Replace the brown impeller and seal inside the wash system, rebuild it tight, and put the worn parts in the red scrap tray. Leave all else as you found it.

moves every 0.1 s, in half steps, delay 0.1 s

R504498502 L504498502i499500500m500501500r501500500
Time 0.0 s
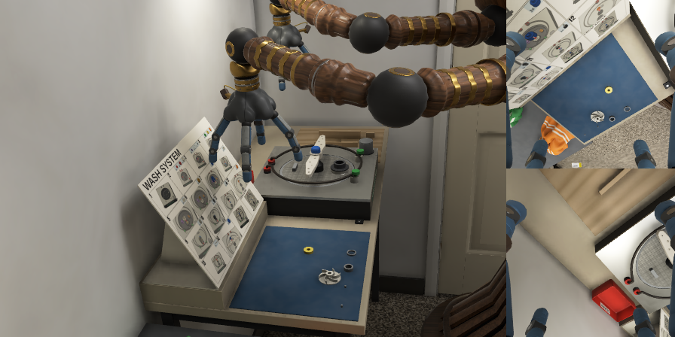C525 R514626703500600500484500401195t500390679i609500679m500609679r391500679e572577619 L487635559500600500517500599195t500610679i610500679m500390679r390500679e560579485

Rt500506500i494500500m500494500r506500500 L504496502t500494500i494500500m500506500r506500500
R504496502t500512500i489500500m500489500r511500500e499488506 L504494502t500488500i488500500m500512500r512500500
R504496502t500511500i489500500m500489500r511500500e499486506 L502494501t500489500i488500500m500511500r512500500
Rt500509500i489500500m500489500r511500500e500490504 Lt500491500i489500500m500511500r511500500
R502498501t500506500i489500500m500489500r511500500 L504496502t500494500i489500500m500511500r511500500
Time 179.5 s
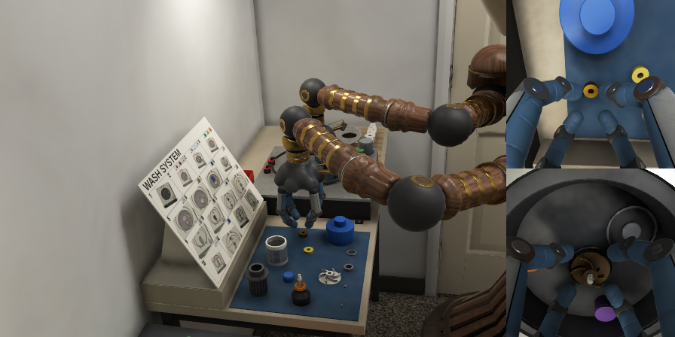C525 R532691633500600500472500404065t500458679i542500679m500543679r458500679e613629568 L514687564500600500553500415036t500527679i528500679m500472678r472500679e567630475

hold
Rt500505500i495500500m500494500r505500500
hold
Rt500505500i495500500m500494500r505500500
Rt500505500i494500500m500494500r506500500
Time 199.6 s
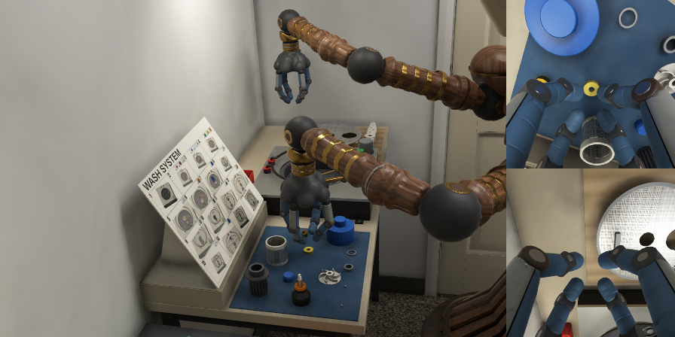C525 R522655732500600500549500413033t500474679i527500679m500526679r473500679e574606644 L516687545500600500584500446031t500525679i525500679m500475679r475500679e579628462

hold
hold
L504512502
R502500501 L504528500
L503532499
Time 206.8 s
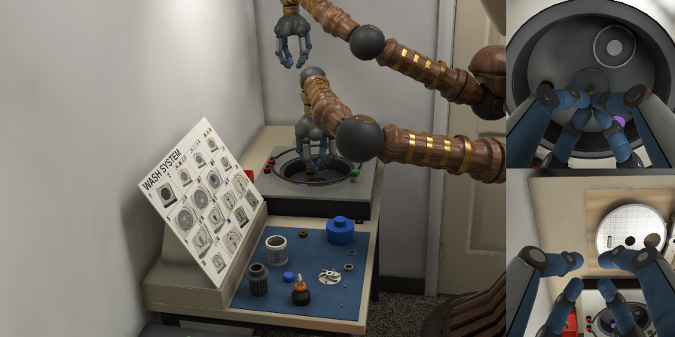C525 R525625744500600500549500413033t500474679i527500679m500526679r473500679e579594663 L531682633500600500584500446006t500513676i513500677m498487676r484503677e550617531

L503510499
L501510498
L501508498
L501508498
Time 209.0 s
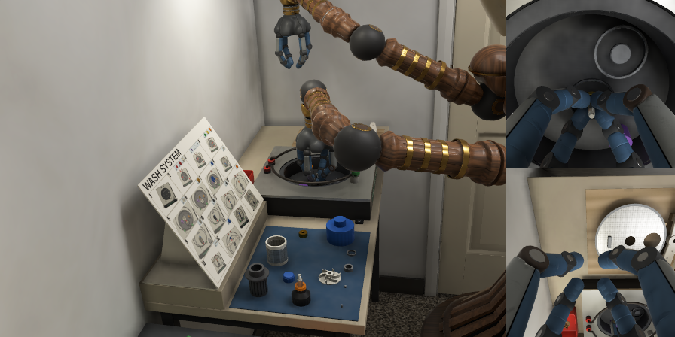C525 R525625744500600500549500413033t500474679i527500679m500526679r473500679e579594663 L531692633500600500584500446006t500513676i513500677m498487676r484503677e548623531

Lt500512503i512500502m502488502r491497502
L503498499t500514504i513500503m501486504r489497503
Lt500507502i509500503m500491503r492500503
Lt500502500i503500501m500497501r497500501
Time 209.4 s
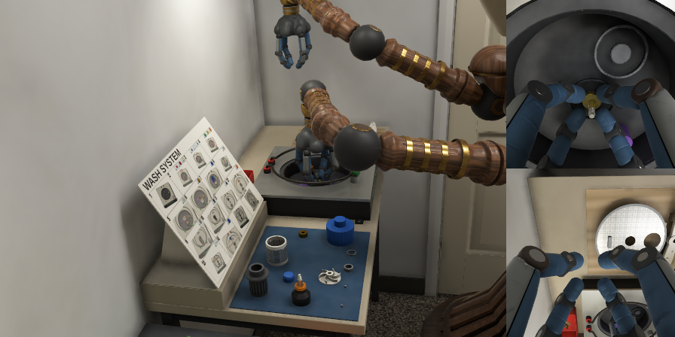C525 R525625744500600500549500413033t500474679i527500679m500526679r473500679e579594663 L531692634500600500584500446030t500526679i524500678m500476678r476500678e548623530

Lt500499500
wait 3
L501496498
hold
hold
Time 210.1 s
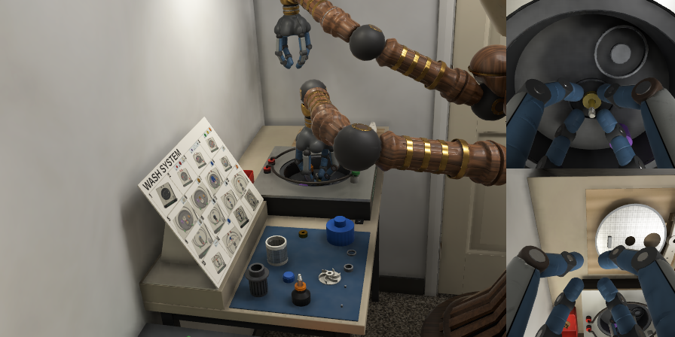C525 R525625744500600500549500413033t500474679i527500679m500526679r473500679e579594663 L531692634500600500584500446031t500525679i526500679m500474679r475500679e548623531

hold
hold
hold
L503498499
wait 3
L502472496t500506500i505500500m500495500r494500500
L503446490500498500500t500511500i511500500m500489500r489500500e506474497
L501424473500494500500t500516500i516500500m500484500r484500500e512460482
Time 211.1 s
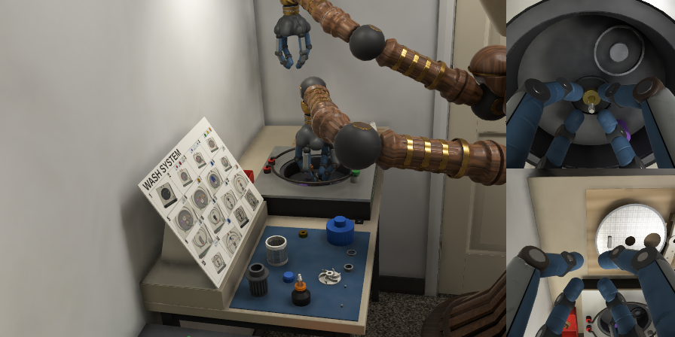C525 R525626744500600500549500413033t500474679i527500679m500526679r473500679e579594663 L531688633500600500584500446037t500528679i528500679m500472679r472500679e548622530

L500416450501492498500i513500500e515460463
L498424419501490498500e521464436
L497442396498488499500e526474414
L495462382498488499500e528488401
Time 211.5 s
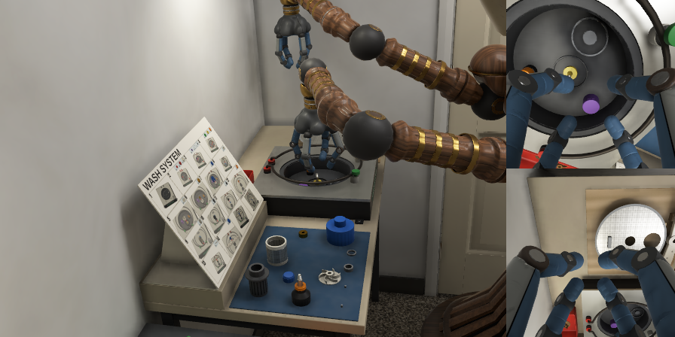C525 R525625744500600500549500413033t500474679i527500679m500526679r473500679e579594663 L531671620500600500588500452064t500542679i542500679m500458679r458500679e553612521

L496478376500490500500m500499500r499500500e532498394
L496490373498490499500e536504395
L496496373499488497500e540508399
L496498373499488497500e546512402
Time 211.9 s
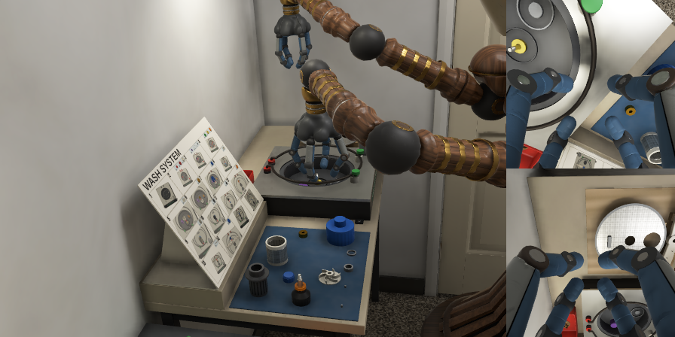C525 R525625743500600500549500413033t500474679i527500679m500526679r473500679e579594663 L530667593499600500591501459065t500542679i542500679m500457679r457500679e561610497

L496500373498488499500e550514407
L496500376498488499500e553514413
L496500376498488499500e556514417
L496500376498490499500e558518422
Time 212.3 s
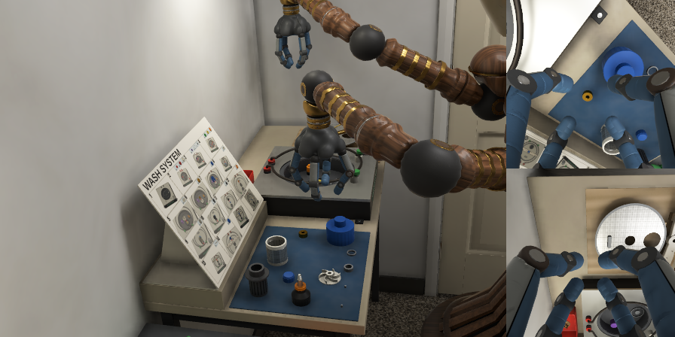C525 R525625743500600500549500413033t500474679i527500679m500526679r473500679e579594663 L529667565500600501595501468066t500542679i542500679m500457679r457500679e573612475

L496502376498490499500e561516428
L495508377498488499500e563518434
L495514379498488499500e560524439
L496528384498490499500e553532447
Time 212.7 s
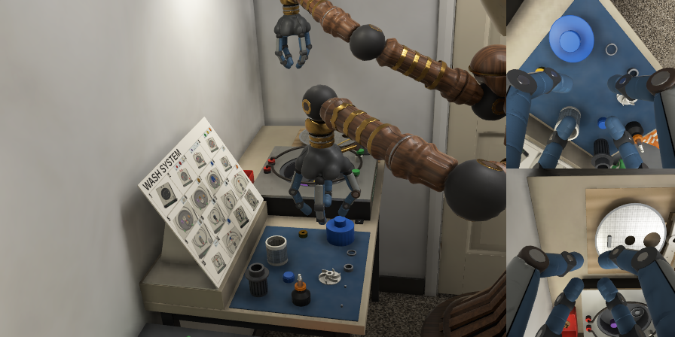C525 R525625743500600500549500413033t500474679i527500679m500526679r473500679e579594663 L528669538500600501597500476066t500542679i542500679m500457679r457500679e588616457

L497544396497490501500e547536455
L499556422497490501500e534538466
L501560448497492501500e521536477
L501556473497494501500e507534488
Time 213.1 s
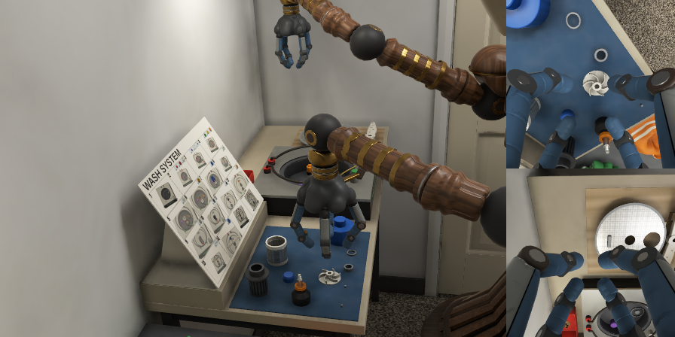C525 R525625743500600500549500413033t500474679i527500679m500526679r473500679e579594663 L527679517500600501599500483066t500542679i542500679m500457679r457500679e600623446

L502544492e498526495
L503524499e496512500
hold
hold
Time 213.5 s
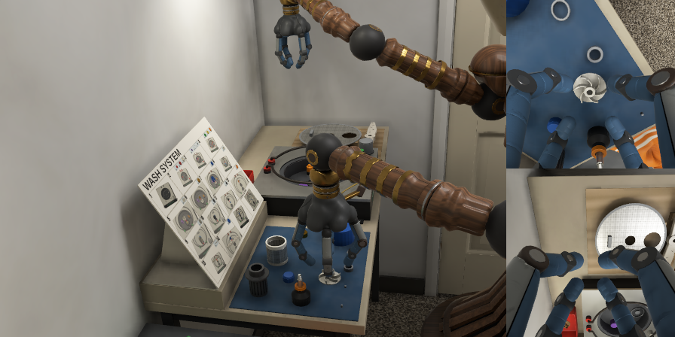C525 R525625743500600500549500413033t500474679i527500679m500526679r473500679e579594663 L526687514500600500599500485066t500542679i542500679m500457679r457500679e602629443

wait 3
L503498504
L502496505
hold
R504500502
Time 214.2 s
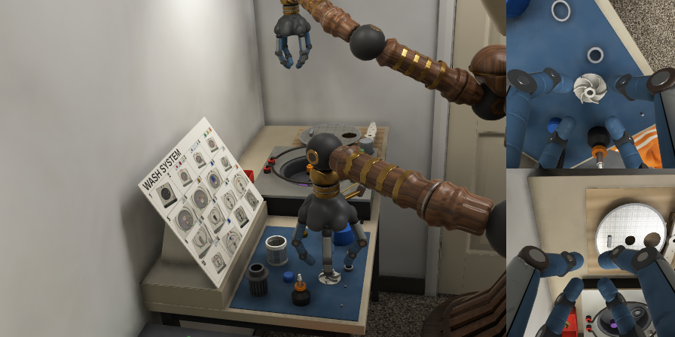C525 R525625743500600500549500413033t500474679i527500679m500526679r473500679e579594663 L527687515500600500599500485066t500542679i542500679m500457679r457500679e602628444

hold
hold
L502514501
L502530501
L502534501
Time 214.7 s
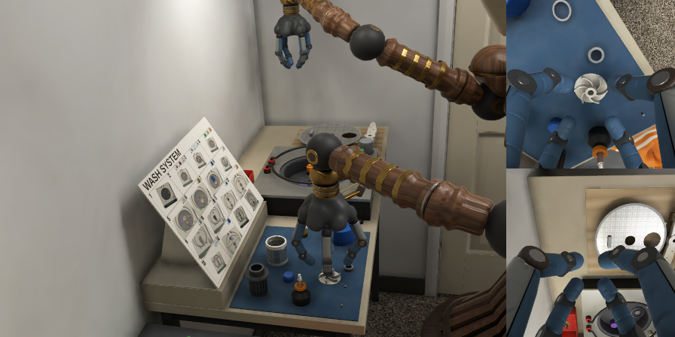C525 R525625743500600500549500413033t500474679i527500679m500526679r473500679e579594663 L526688515500600500599500485066t500542679i542500679m500457679r457500679e602629444

L503530499
L504524500
L504518502
L502508501
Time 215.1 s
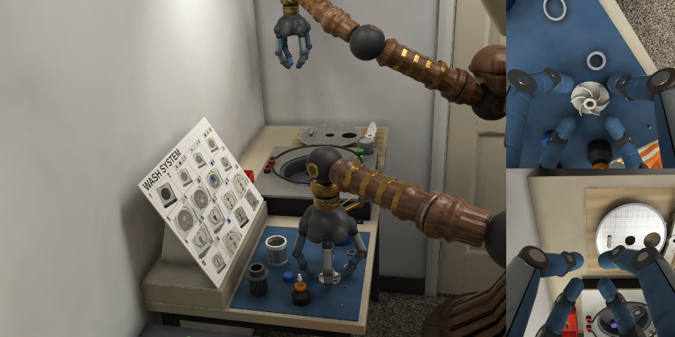C525 R525625743500600500549500413033t500474679i527500679m500526679r473500679e579594663 L527696515500600500599500485066t500542679i542500679m500457679r457500679e602634443

L502502501
Le496496503
hold
hold
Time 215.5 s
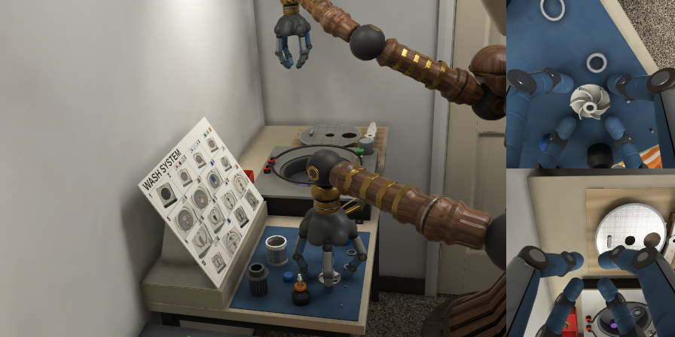C525 R525625743500600500549500413033t500474679i527500679m500526679r473500679e579594663 L527697515500600500599500485066t500542679i543500679m500457679r457500679e602634443

Lt500497500i498500500m500502500r502500500
Lt500495500i495500500m500505500r505500500
Lt500495500
Lt500495500i495500500m500505500r505500500
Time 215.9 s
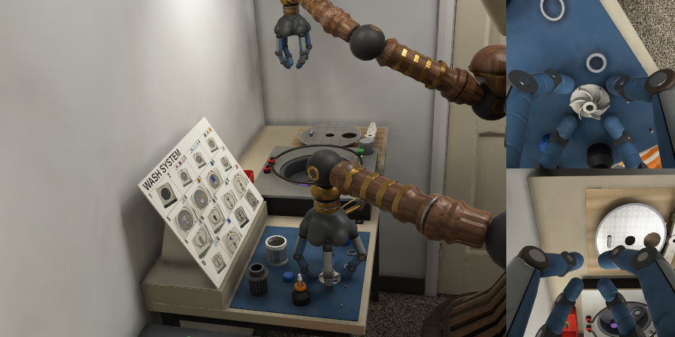C525 R525625743500600500549500413033t500474679i527500679m500526679r473500679e579594663 L527697515500600500599500485060t500539679i540500679m500460679r460500679e602634443

Lt500495500i495500500m500505500r505500500
Lt500494500i495500500m500505500r505500500
Lt500494500i495500500m500505500r505500500
Lt500494500i495500500m500505500r505500500
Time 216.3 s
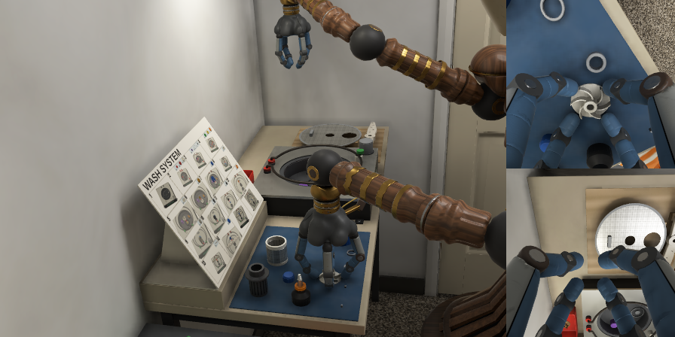C525 R525625743500600500549500413033t500474679i527500679m500526679r473500679e579594663 L527697515500600500599500485050t500535680i535500679m500465679r465500679e602634443

Lt500496498i495500498m500505498r505500498
Lt500491495i488500494m500513494r512500494
Lt500486492i480500490m500520490r519500490
Lt500485493i480500490m500520490r520500490
hold
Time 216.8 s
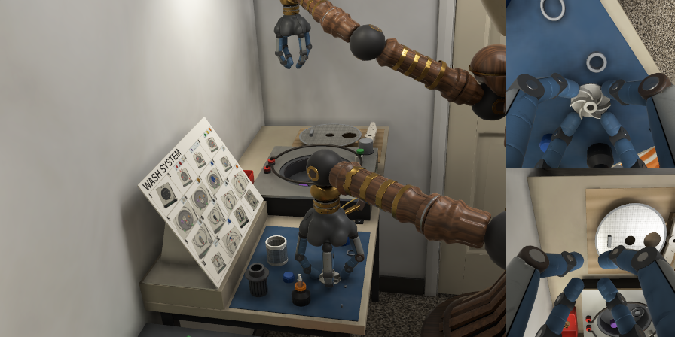C525 R525625743500600500549500413033t500474679i527500679m500526679r473500679e579594663 L526697515500600500599500485046t500532679i533499678m500467679r467500678e602634443

Li481501491m501520491
Lt500487494
hold
hold
L503476504
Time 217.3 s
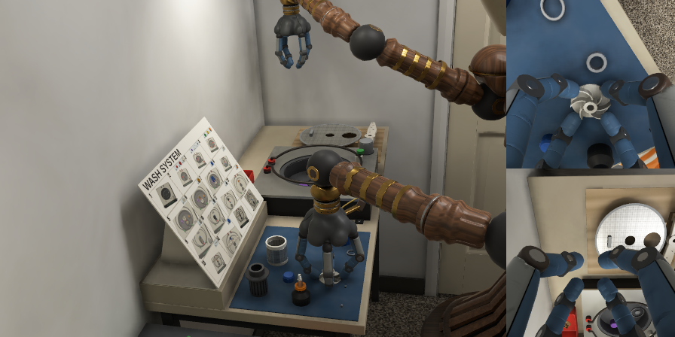C525 R525625743500600500549500413033t500474679i527500679m500526679r473500679e579594663 L526697515500600500599500485045t500532678i532499678m499467678r467500678e602634443

L502450505
L502424517e488462514
L504410531e481446524
L505408559e464444537
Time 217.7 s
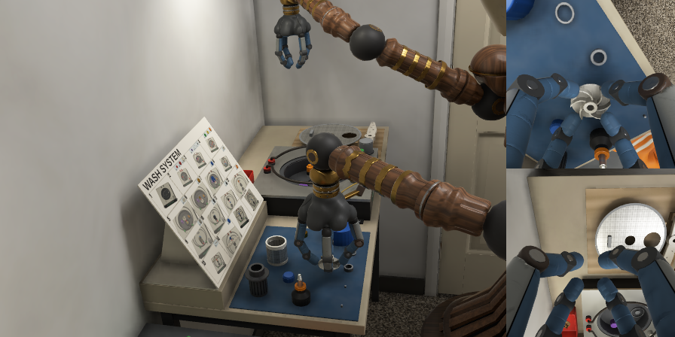C525 R525625743500600500549500413033t500474679i527500679m500526679r473500679e579594663 L527688516500600500599500485045t500532678i532499678m499467678r467500678e601629444

L506418587e448450550
L506438608e437456559
L508460620e430464567
L508478625e429472573
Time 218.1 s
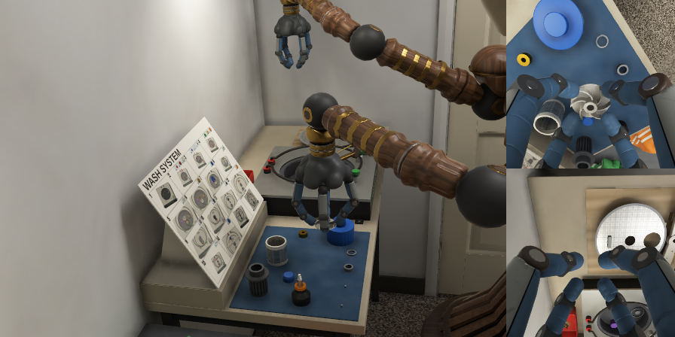C525 R525625743500600500549500413033t500474679i527500679m500526679r473500679e579594663 L527670533500600500599500485045t500532678i532499678m499467678r467500678e592617454

L510490626i481502491r519498491e429480578
L509494627e429488582
L509496627e432488588
L509498627503502499500e436488593
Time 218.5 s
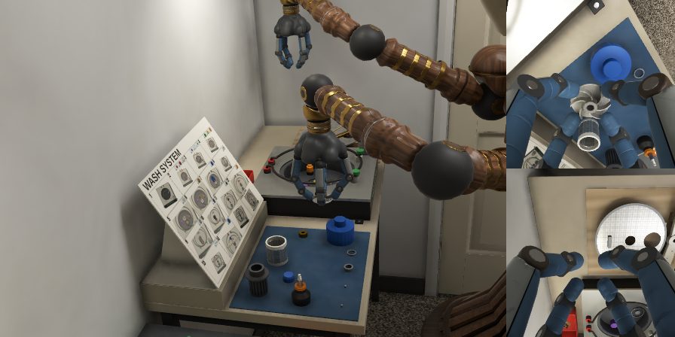C525 R525625743500600500549500413033t500474679i527500679m500526679r473500679e579594663 L528667564500600499599500485045t500532678i532500678m500467678r467500678e577611470

L509498627e441490598
L507500626e443494601
L507500626e450494607
L508502625e455498610
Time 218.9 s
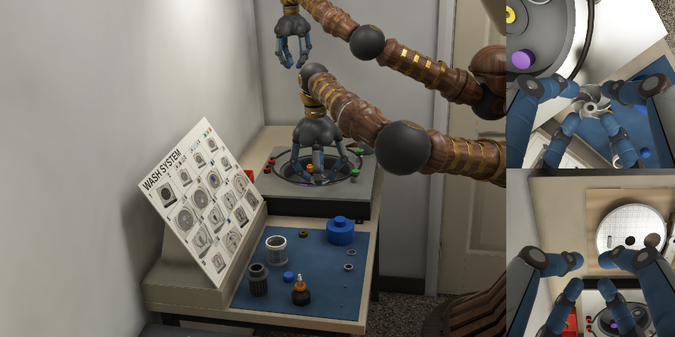C525 R525625743500600500549500413033t500474679i527500679m500526679r473500679e579594663 L530668593501600499599499484045t500532678i532500678m500467678r467500678e564608492

L508506625e459506610
L507514622e464512610
L508524613e469520604
L507538592e477524585
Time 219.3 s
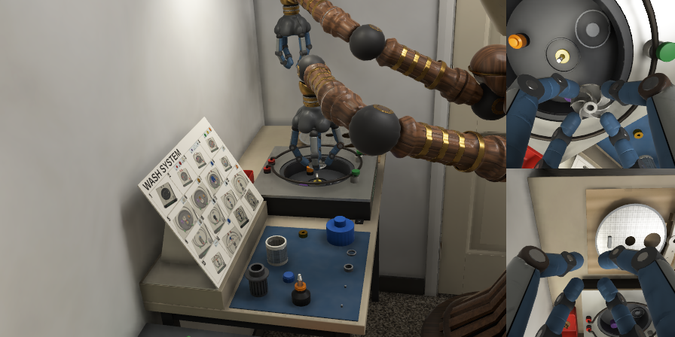C525 R525625744500600500549500413033t500474679i527500679m500526679r473500679e579594663 L531670620501600499599499484045t500532678i532500678m500467678r467500678e555607516

L506546569
L503548538
L500544516
L501524503
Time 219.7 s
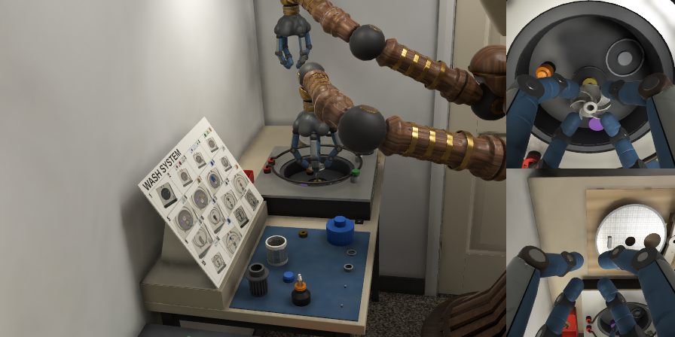C525 R525626744500600500549500413033t500474679i527500679m500526679r473500679e579594663 L532679633501600499599499484045t500532678i532500678m500467678r467500678e551612531

hold
L502500496
hold
hold
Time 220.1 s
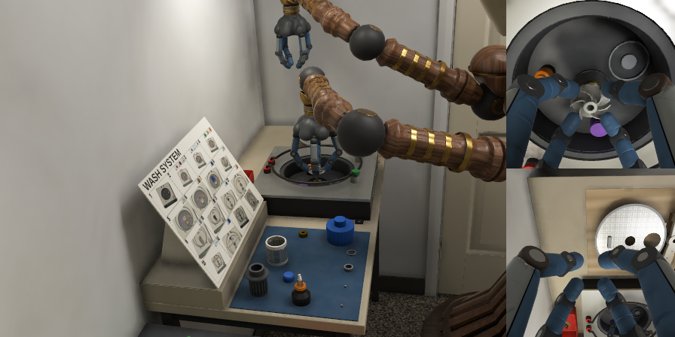C525 R525625744500600500549500413033t500474679i527500679m500526679r473500679e579594663 L532682634500600500599500484045t500532678i532500678m500467678r467500678e551614531

hold
L500498496
L501498494
hold
hold
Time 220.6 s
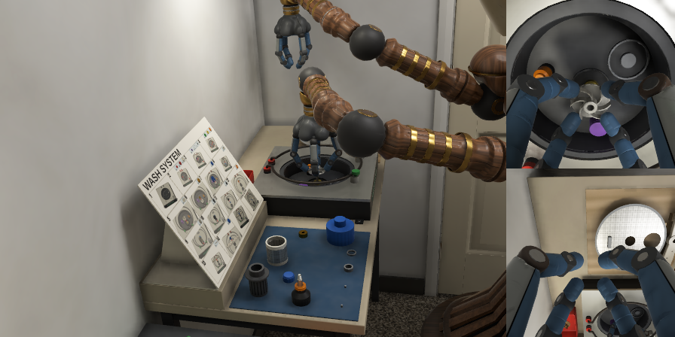C525 R525625744500600500549500413033t500474679i527500679m500526679r473500679e579594663 L531682633500600500599500484045t500532678i532500678m500467678r467500678e551614530

hold
L503500499
L503504499
L501506498
L501508498
L501508498
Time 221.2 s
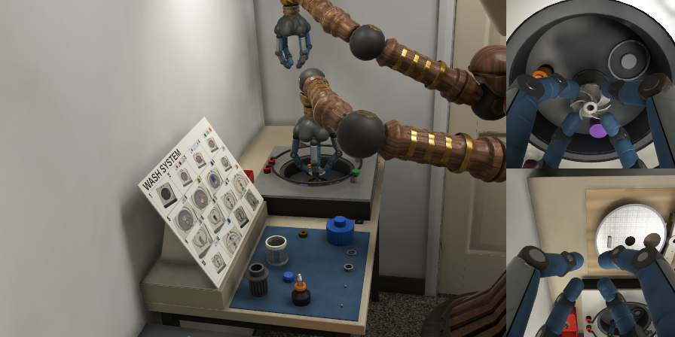C525 R525625744500600500549500413033t500474679i527500679m500526679r473500679e579594663 L531683633501600500599500484045t500532678i532500678m500467678r467500678e550615530

L503510499
L503510499e499502502
L501508498i481501491m501520490r519499491
L501508498
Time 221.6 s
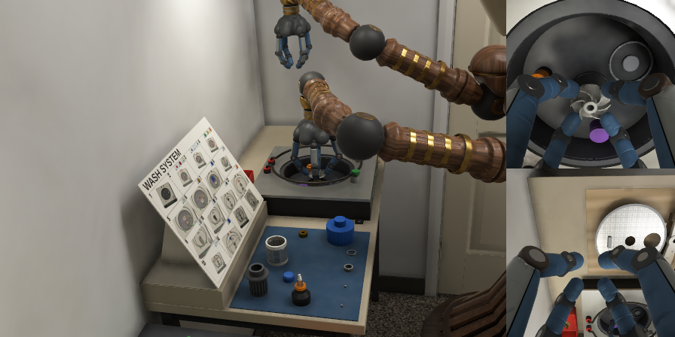C525 R525625744500600500549500413033t500474679i527500679m500526679r473500679e579594663 L531686633501600500599499484045t500532678i532500678m500467678r467500678e550615530

L503510499
L503510499
L501508498
L501508498
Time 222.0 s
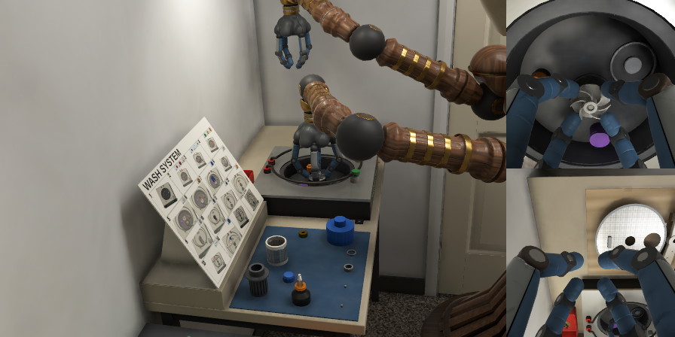C525 R525625744500600500549500413033t500474679i527500679m500526679r473500679e579594663 L531688633500600500599500484045t500532678i532500678m500467678r467500678e550616530

L501510498
L503510499
L503510499
L502508496
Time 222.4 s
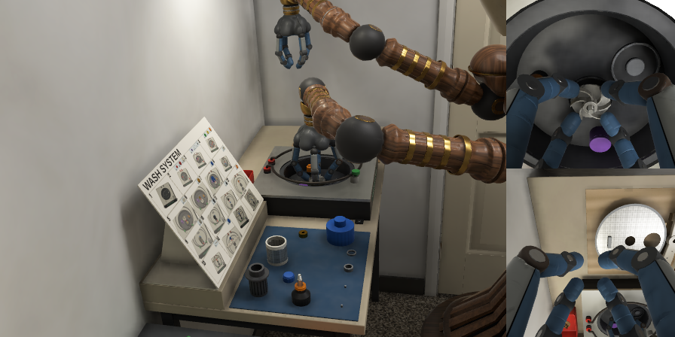C525 R525625744500600500549500413033t500474679i527500679m500526679r473500679e579594663 L531690633500600500599500484045t500532678i532500678m500467678r467500678e549618530

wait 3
L501500498t500493497i490500496m501510496r510500496
L501498498t500499500i499500500m500501500r501500500
Lt500501500i501500500m500499500r499500500
Lt500501500i501500500m500499500r499500500
Lt500502499i502500499m500498499r498500499
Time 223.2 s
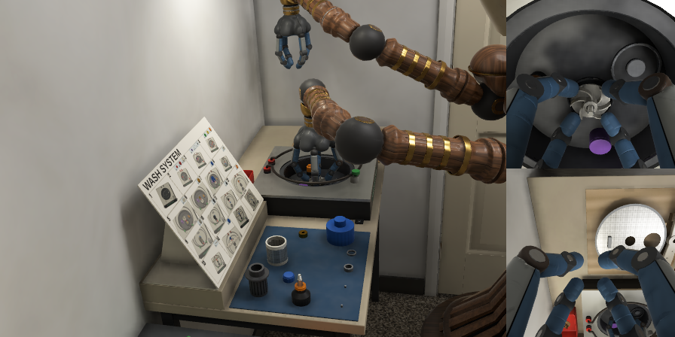C525 R525626744500600500549500413033t500474679i527500679m500526679r473500679e579594663 L531691633500600500599500484049t500534679i534500679m500465679r466500678e549618530

Lt500502500i502500500m500498500r498500500
L503498499t500504500i504500500m500496500r496500500
Li503500500m500498500r498500500
Li502500500m500498500r498500500
Lt500501500
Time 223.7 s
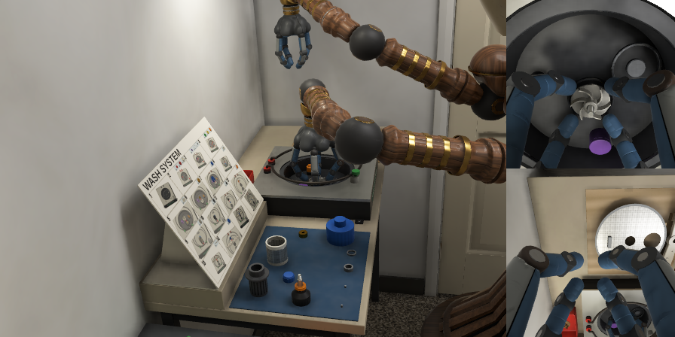C525 R525625744500600500549500413033t500474679i527500679m500526679r473500679e579594663 L531691633500600500599500484057t500538679i538500678m500462678r462500678e549618530

L501494498i501500501r499500501
L501476498m500499501r499500501
L501452494500502500500e506478501
L499432481500512500500e510470490
L493420462499524502500e512472473
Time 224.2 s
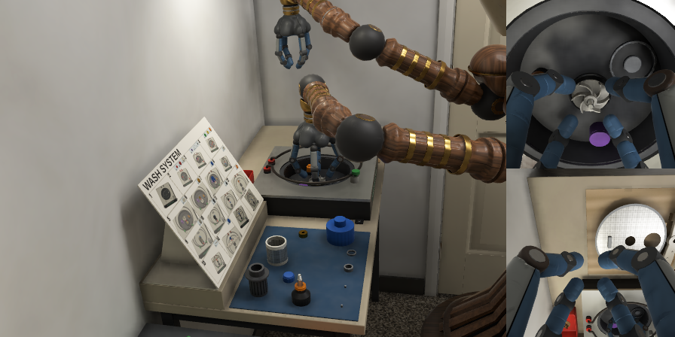C525 R525626744500600500549500413033t500474679i527500679m500526679r473500679e579594663 L531686633501600500599499483058t500539679i539500679m500461679r461500679e550616530

L485430431500532500500e512484448
L477448404500536500500e514496423
L473468390500538500500e515508413
L473482386498540499500e518514412
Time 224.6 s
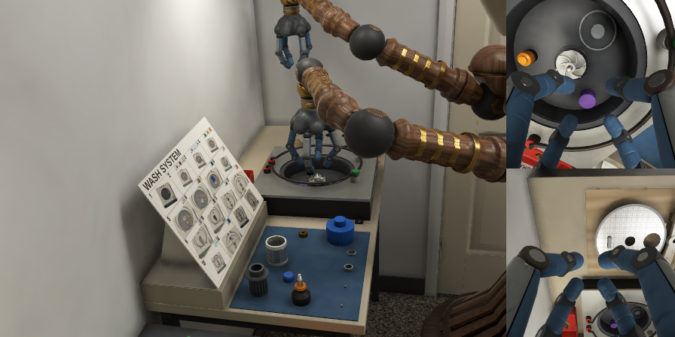C525 R525625744500600500549500413033t500474679i527500679m500526679r473500679e579594663 L528671619500600500592501462058t500539679i539500679m500461679r461500679e554611518

L471492385498540499500e519522413
L471498385498540499500e522526417
L473508386498538499500e523532419
L474516388498538499500e525534425
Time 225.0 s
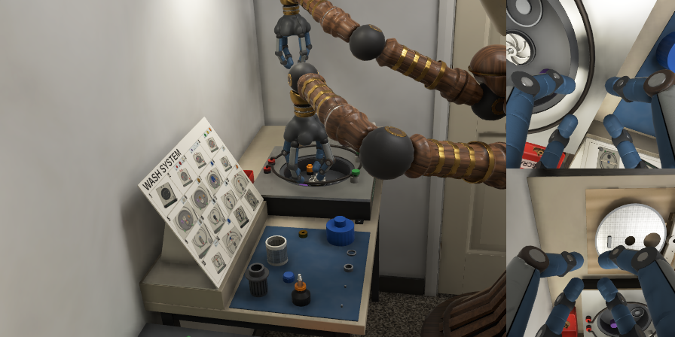C525 R525625743500600500549500413033t500474679i527500679m500526679r473500679e579594663 L522669597500600501579501438058t500539679i539500679m500461679r461500679e559614497

L474530395498538499500e523540431
L478542406497536501500e520546441
L485552431497530501500e515546456
L491556454497524501500e509540471
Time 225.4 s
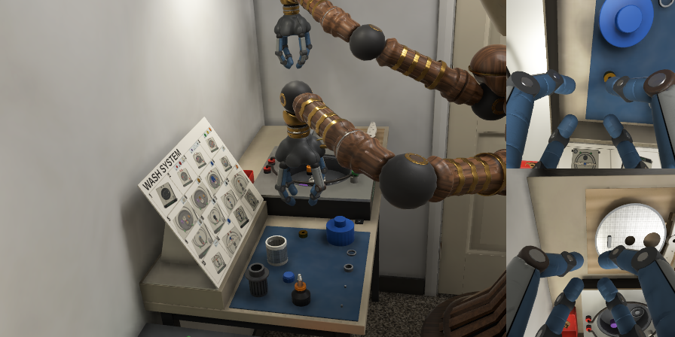C525 R525625743500600500549500413033t500474679i527500679m500526679r473500679e579594663 L516675571500600501554501416058t500539679i539500679m500461679r461500679e565623480

L494552477497516501500
L500540491500510500500
L501522498
hold
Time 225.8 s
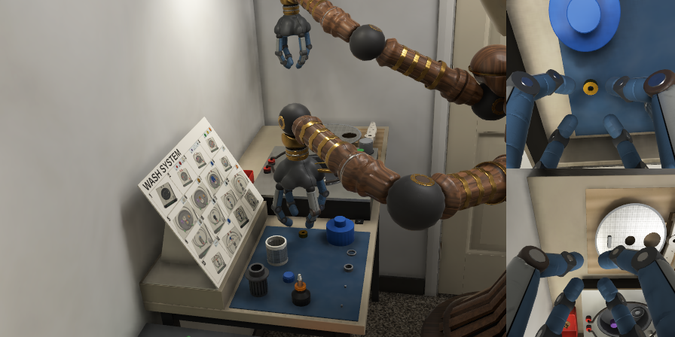C525 R525625743500600500549500413033t500474679i527500679m500526679r473500679e579594663 L514686564500600500543500410058t500539679i539500679m500461679r461500679e567630475

L504498502
hold
hold
hold
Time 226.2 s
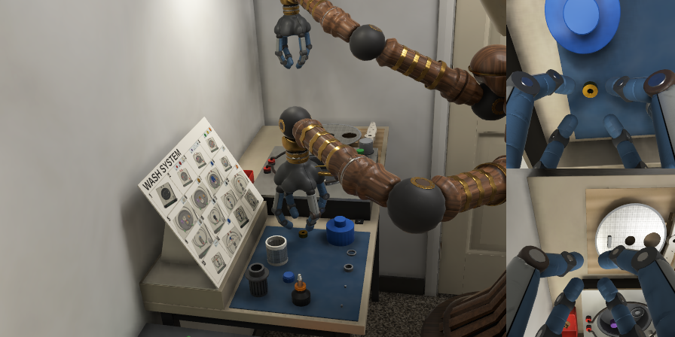C525 R525625743500600500549500413033t500474679i527500679m500526679r473500679e579594663 L514687564500600500542500409058t500539679i539500679m500461679r461500679e567631475

hold
L503496504
hold
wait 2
L503514499
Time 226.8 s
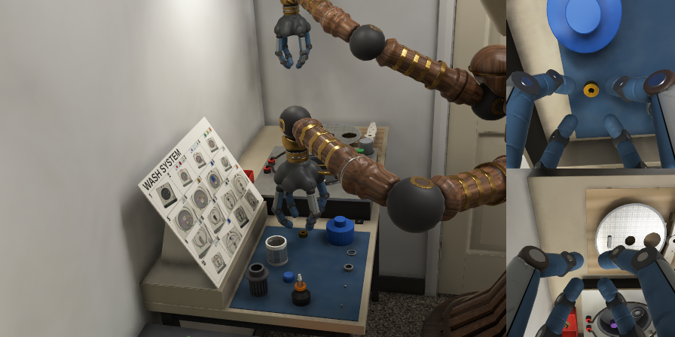C525 R525625743500600500549500413033t500474679i527500679m500526679r473500679e579594663 L514687564500600500542500409058t500539679i539500679m500461679r461500679e567631475

L503528499
L503534499
L502532501e497512501
L504526502e496510503
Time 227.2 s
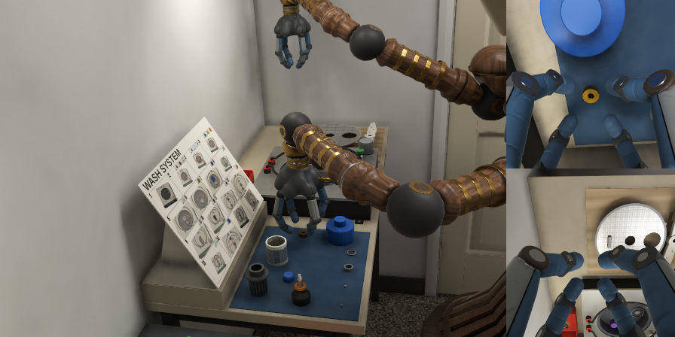C525 R525625743500600500549500413033t500474679i527500679m500526679r473500679e579594663 L514692564500600500542500409058t500539679i539500679m500461679r461500679e567634475

L504516502
L503508499
hold
hold
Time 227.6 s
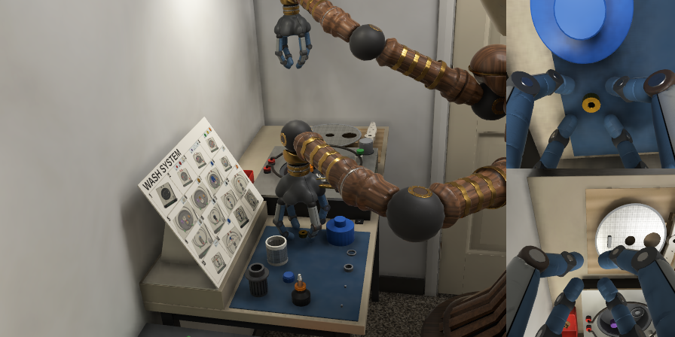C525 R525625743500600500549500413033t500474679i527500679m500526679r473500679e579594663 L514697564500600500542500409058t500539679i539500679m500461679r461500679e567636474

L504498502
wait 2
Lt500495500i494500500m500506500r506500500
hold
Lt500495500i494500500m500506500r506500500
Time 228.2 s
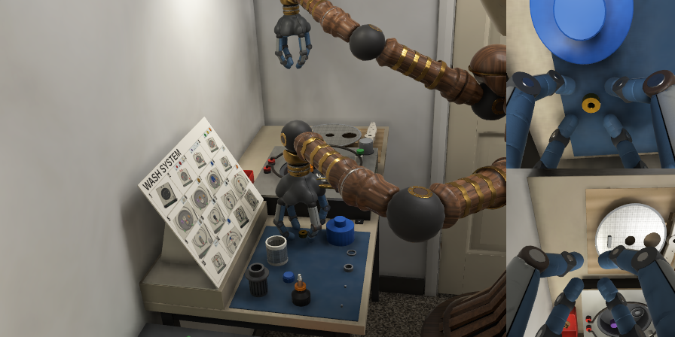C525 R525625743500600500549500413033t500474679i527500679m500526679r473500679e579594663 L514697564500600500542500409054t500536679i537500679m500463679r463500679e567636474

Lt500495500i494500500m500506500r506500500
Lt500495500i494500500m500506500r506500500
Lt500495500i494500500m500506500r506500500
Lt500495500i494500499m500506499r506500499
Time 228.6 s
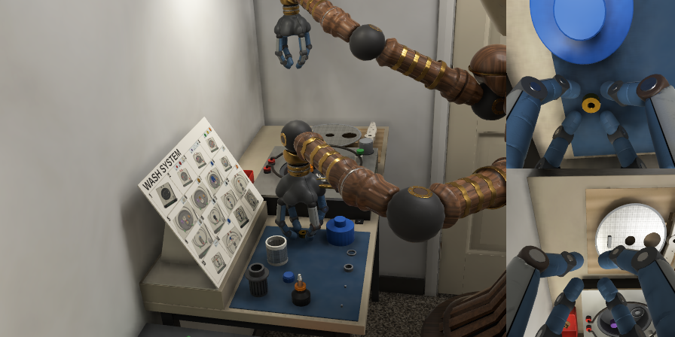C525 R525625743500600500549500413033t500474679i527500679m500526679r473500679e579594663 L514697564500600500542500409042t500531679i531500679m500469679r470500679e567636474

Lt500495500i494500499m500506499r506500499
Lt500495500i494500500m500506500r506500500
Lt500495500i495500500m500505500
Lt500495500i495500500m500505500r505500500
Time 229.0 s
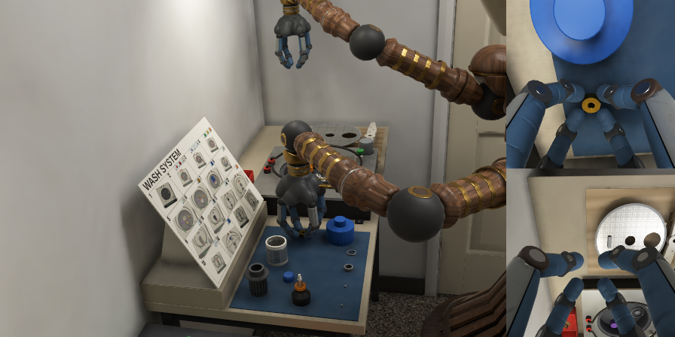C525 R525625743500600500549500413033t500474679i527500679m500526679r473500679e579594663 L514697564500600500542500409027t500524679i523500679m500477679r477500679e567636474

Lt500495500i494500500m500506500r506500500
Lt500495500i495500500m500505500r506500500
Lt500497498i495500497m500505497r505500497
Lt500491494i486500491m500514491r515500491
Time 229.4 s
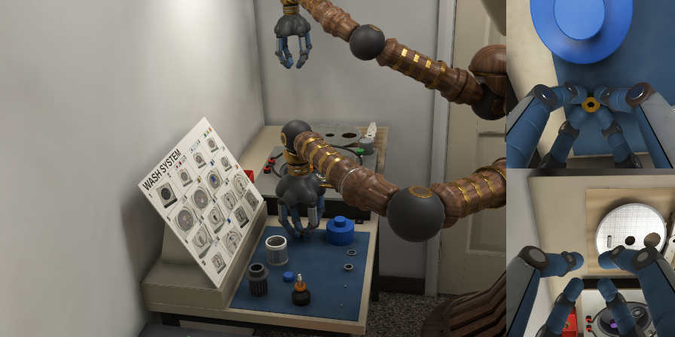C525 R525625743500600500549500413033t500474679i527500679m500526679r473500679e579594663 L514697564500600500542500409020t500520680i519500680m500480680r480500681e567636474

Lt500484490i477500485m500524485r524500484
Lm500522486
Lt500488494i483500490m500517490r518500489
hold
